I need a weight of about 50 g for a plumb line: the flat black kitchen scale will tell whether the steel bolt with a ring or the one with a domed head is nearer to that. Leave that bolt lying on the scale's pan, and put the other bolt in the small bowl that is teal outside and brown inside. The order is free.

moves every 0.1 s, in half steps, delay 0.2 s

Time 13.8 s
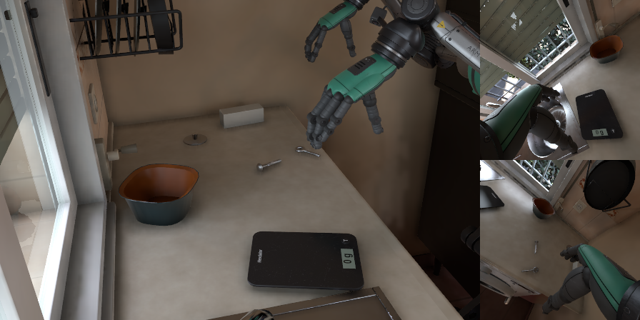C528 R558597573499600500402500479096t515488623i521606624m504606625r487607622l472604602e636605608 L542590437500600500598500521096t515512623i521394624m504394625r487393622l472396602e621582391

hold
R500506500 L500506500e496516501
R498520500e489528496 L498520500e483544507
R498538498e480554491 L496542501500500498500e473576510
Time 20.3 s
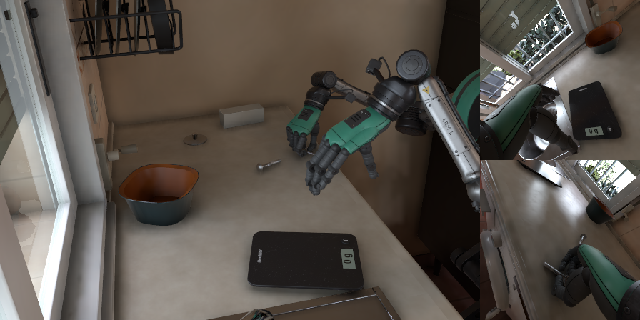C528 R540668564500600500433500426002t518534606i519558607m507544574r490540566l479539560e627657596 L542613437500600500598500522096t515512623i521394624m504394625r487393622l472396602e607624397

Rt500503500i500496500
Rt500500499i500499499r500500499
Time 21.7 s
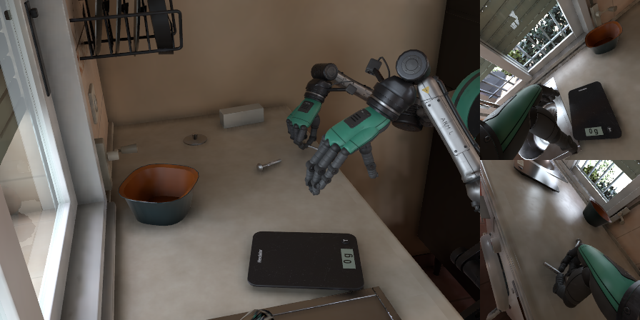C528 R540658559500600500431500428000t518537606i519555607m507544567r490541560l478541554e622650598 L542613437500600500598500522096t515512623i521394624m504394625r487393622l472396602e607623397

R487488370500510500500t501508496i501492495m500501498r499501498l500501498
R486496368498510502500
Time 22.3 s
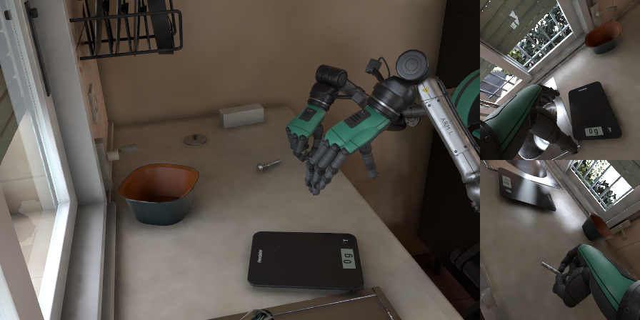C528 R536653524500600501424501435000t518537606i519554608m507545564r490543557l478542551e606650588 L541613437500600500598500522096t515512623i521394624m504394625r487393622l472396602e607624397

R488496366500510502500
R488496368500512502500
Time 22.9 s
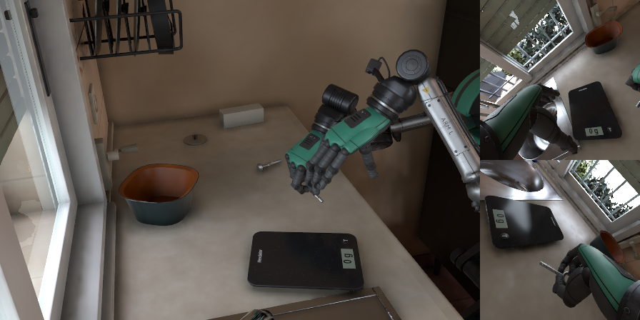C528 R532652484500600501417501445000t518537606i519554608m507545563r490543556l478542551e586650559 L541613437500600500598500522096t515512623i521394624m504394625r487393622l472396602e607623397

R487518374500510502500
R489536394500510502500
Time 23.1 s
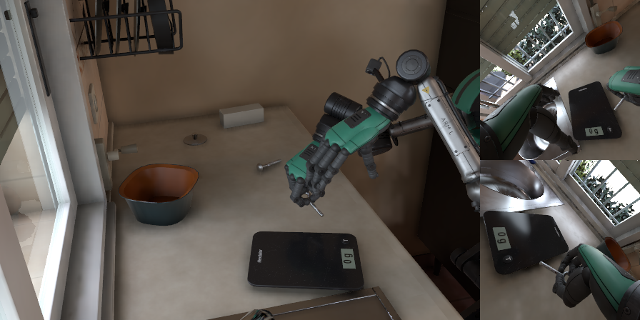C528 R530652470501600500415501448000t518537606i519554608m507545563r490543556l478542551e583649547 L541613437500600500598500522096t515512623i521394624m504394625r487393622l472396602e607623397

R492552426498508500500
R494556463
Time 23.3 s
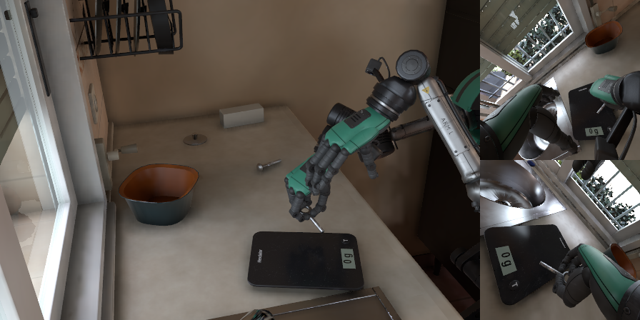C528 R529654455501600501412501452000t518537606i519554608m507545563r490543556l478542551e581646532 L541613437500600500598500522096t515512623i521394624m504394625r487393622l472396602e607623397

R498546486498502500500
R500526498
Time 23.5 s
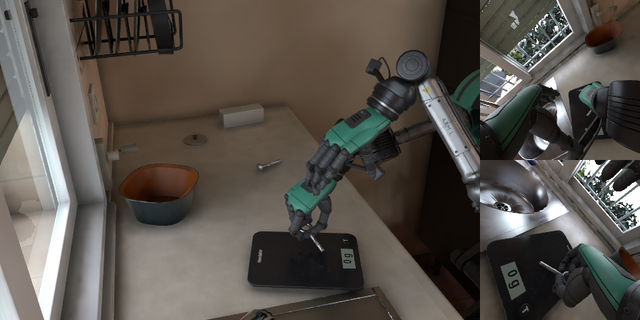C528 R528659448500600501411501454000t518537606i519554608m507545563r490543556l478542551e582648529 L541613437500600500598500522096t515512623i521394624m504394625r487393622l472396602e607624397

hold
R500510502
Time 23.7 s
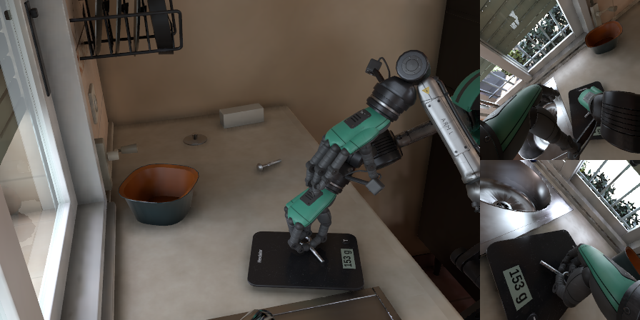C528 R528663447500600500411500454000t518537606i519554608m507545563r490543556l478542551e582649529 L541613437500600500598500522096t515512623i521394624m504394625r487393622l472396602e607624397

Rt501507497 L500500500
hold
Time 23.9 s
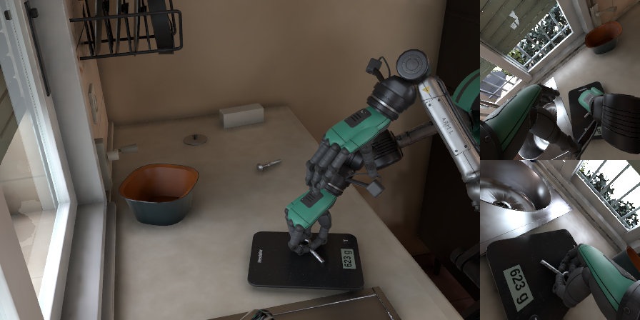C528 R528663447500600500411500454000t518537606i519554608m507545563r490543556l478542551e582649529 L542613437500600500598500522096t515512623i521394624m504394625r487393622l472396602e607623397

Rt500505498i501494496
R500508502t500502500i500498499
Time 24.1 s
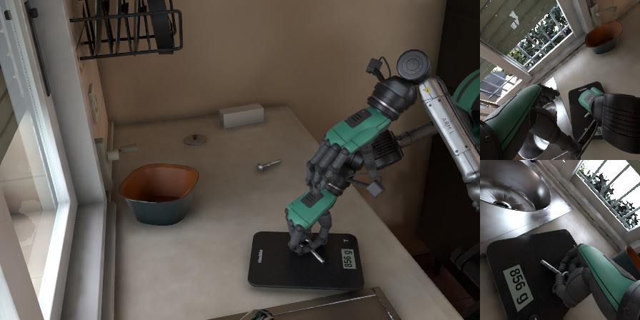C528 R528663447499600500411499454000t518537605i519554607m507545563r490543556l478542551e582649529 L542613437500600500598500522096t515512623i521394624m504394625r487393622l472396602e607624397

R498506502t500499500i500501500
Rt500498500i500501500
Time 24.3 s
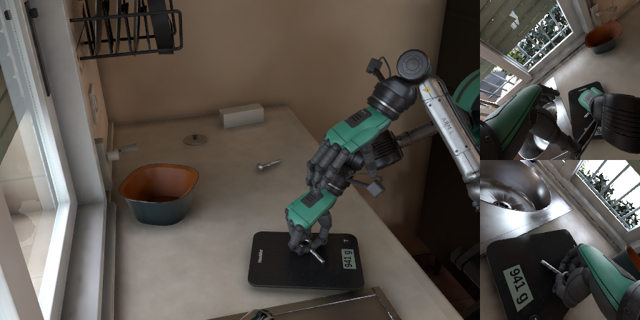C528 R528663447499600500411499454000t518537605i519554607m507545563r490543556l478542551e582649529 L542613437500600500598500522096t515512623i521394624m504394625r487393622l472396602e607624397

R498500502t500497500i500502500
R499482506500502500500t500497502i499503501
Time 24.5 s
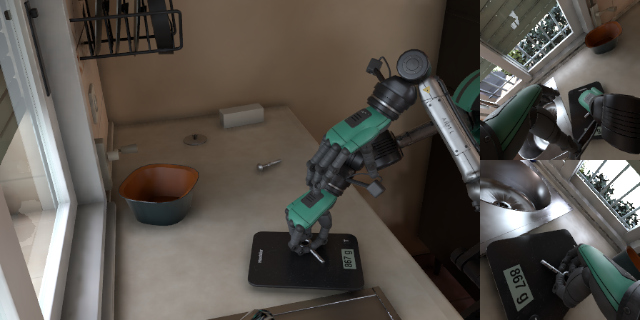C528 R528663447500600500411500454000t518536605i519555607m507545563r490543556l478542551e582649529 L542613437500600500598500522096t515512623i521394624m504394625r487393622l472396602e607624397

R500458514500508500500t500494501i499509501m500500502r500499501l500499501
R497442545500522500500t500493501i499509500m500499505r500500503l500500503e484460527
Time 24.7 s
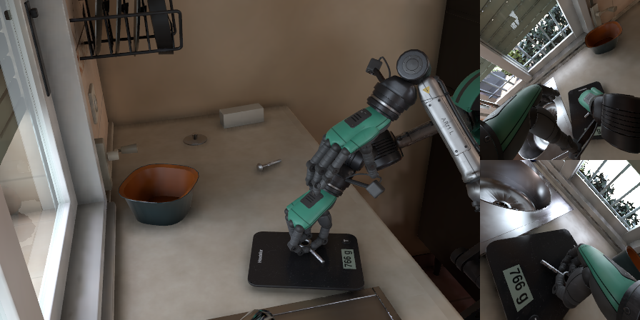C528 R528663447500600500411500454000t518535605i519555607m507545563r490543556l478542551e582649529 L542613437500600500598500522096t515512623i521394624m504394625r487393622l472396602e607624397

R495442578500536500500t500496500i499507500m500500506r500498506l501498505e484462549
R488460613500546500500m500500506r500499503l500499503e491480566
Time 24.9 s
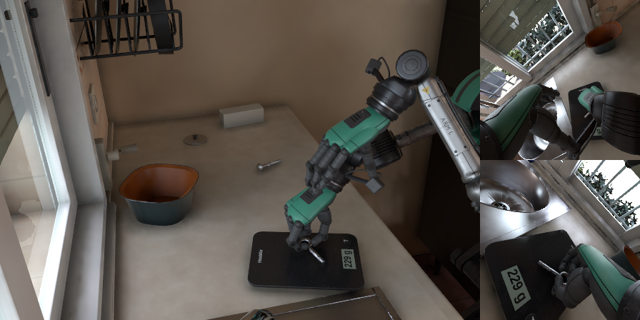C528 R527660448500600500410500456004t518532606i518558608m507545563r490543556l478542551e582648529 L541613437500600500598500522096t515512623i521394624m504394625r487393622l472396602e607623397

R489484628502550498500m500500506r500497504l501498504
R486498636502550498500r500499505l501499504
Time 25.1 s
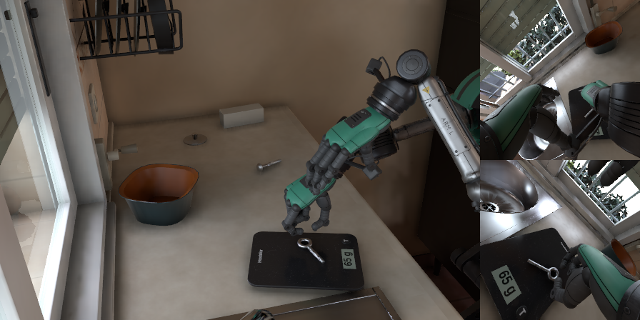C528 R527654455499600500406499467011t518528606i518564607m507544568r490542559l478541554e580644534 L542613437500600501598500522096t515512623i521394624m504394625r487393622l472396602e607623397

R486504638502550498500l501499503
R488506638500552500500m499500501r500500502l500500502
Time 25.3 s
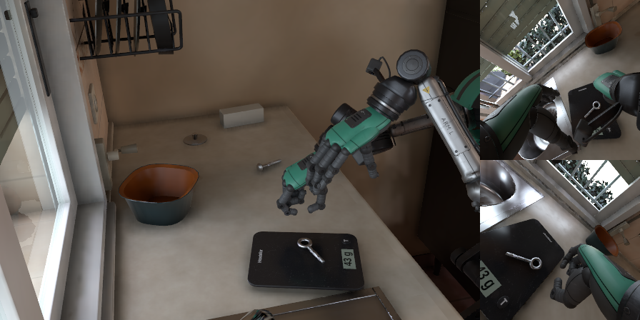C528 R525652471500600500401500488011t518528606i517565608m507544572r490540562l478539557e581645545 L542613437500600500598500522096t515512623i521394624m504394625r487393622l472396602e607624397

R488506638502552500500r500500501
R488506638502552500500e522502569
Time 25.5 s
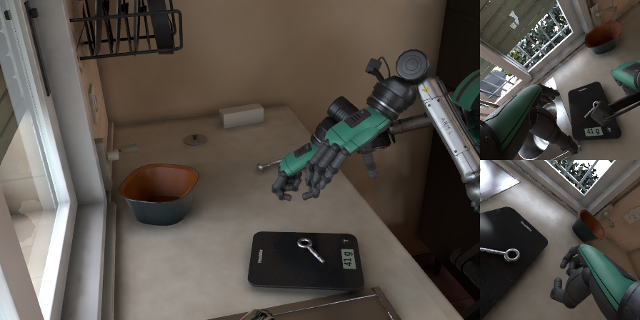C528 R524652485500600500400500505011t518528606i517565608m507544573r490540565l479539559e583646552 L542613437500600501598500522096t515512623i521394624m504394625r487393622l472396602e607624397

R486506638502552498500m500500501e523496567
R486506638502552498500
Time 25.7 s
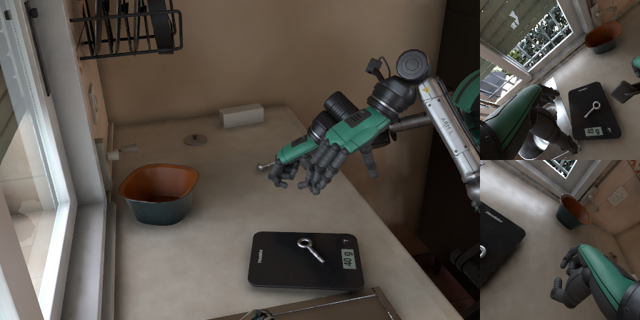C528 R523652498500600500403500523011t518528606i517565608m506544574r490540566l479539559e585647559 L542613437500600501598500522096t515512623i521394624m504394625r487393622l472396602e607624397

R486506638502550500500
R488508634502550500500e526486561
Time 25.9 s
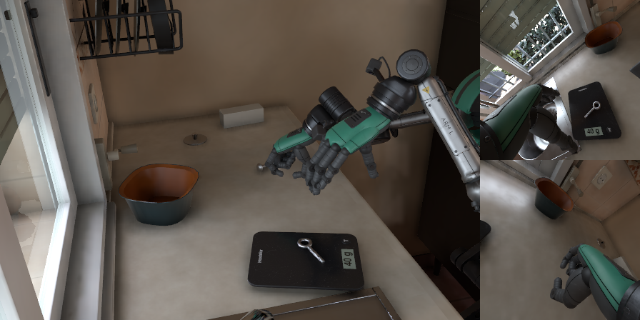C528 R522653512500600499408500540011t518528606i517566608m506544574r490540566l478539559e587646565 L542613437500600501598500522096t515512623i521394624m504394625r487393622l472396602e607623397

R489508628500548500500e526476561
R491512605500540500500e522480547
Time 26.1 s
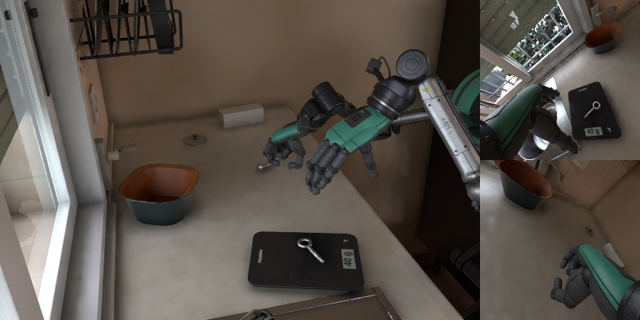C528 R520654526500600500417500555011t518528606i517566608m506544574r490540566l478539559e590646571 L542613437500600501598500522096t515512623i521394624m504394625r487393622l472396602e607624397

R493514578502530500500e517492530
R497512543502518500500
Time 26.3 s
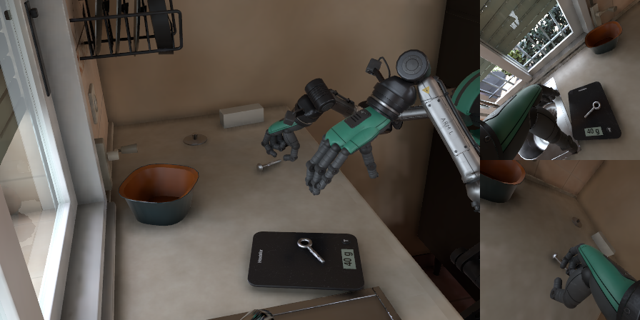C528 R519655535500600500424500565011t518528606i517566608m506544574r490540566l478539559e592644575 L542613437500600500598500522096t515512623i521394624m504394625r487393622l472396602e607624397

hold
hold
